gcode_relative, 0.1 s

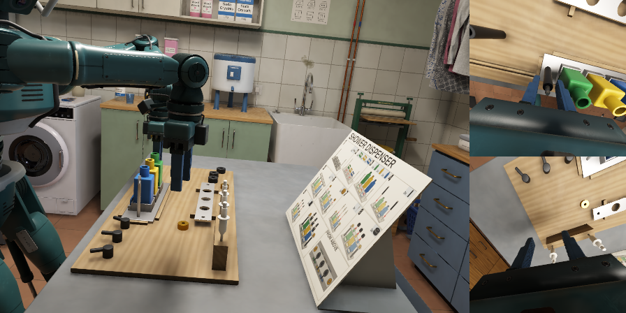R 524 -289 184, 0 0 -100, 14 99 0, 55. L 410 116 101, 0 0 -100, 1 -100 0, 32. Base. Camera 590 -981 426, 5 96 -26, 99 -2 10

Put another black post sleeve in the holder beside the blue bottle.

T2 G91 G1 X-0.6 Y0.8 Z17.4
